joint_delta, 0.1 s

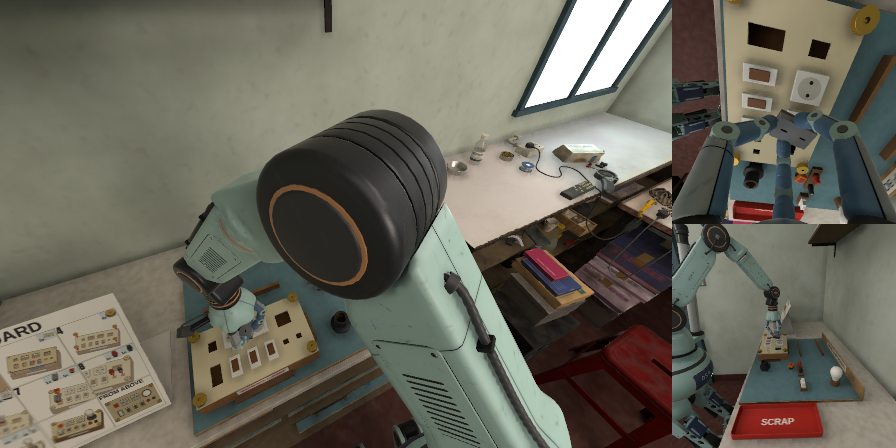R joints -36 26 106 -8 41 56, 372 280 129, 0 -1 -100, 97 -25 0, 24, tips 0 -17 146, 19 11 146, -19 10 147. Torso joints 260. Base. Camera 50 180 732, 67 -26 -70, -36 -93 0

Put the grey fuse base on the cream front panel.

R436514493497499462485t500519490i472486483m527485482 B500500500
